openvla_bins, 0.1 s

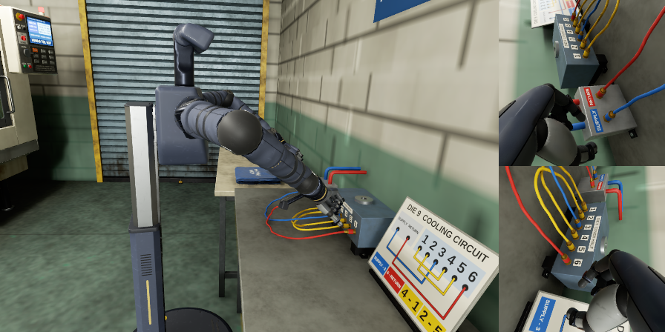R 290 175 984, 63 77 9, 18 -26 95, 19, tips 15 23 124, 15 71 126, 6 44 74, -10 41 66, -22 40 59. L 254 5 1569, 61 68 40, -31 -26 91, 19, tips 15 -23 124, 15 -71 126, 6 -44 74, -10 -40 66, -22 -39 59. Base. Camera 1459, 3 -96 -27

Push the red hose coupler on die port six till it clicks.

done
